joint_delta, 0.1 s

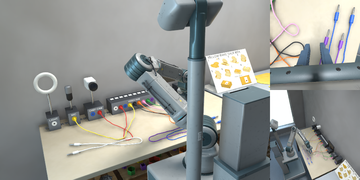R joints -52 46 -96 132 54 40 -4, 410 -208 114, 15 -41 -90, -95 -32 -1, 23. Torso joints 421. Base. Camera -633 593 703, 86 -37 -35, -41 -91 -6

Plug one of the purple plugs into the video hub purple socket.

R463552429546471557601500 B500500500
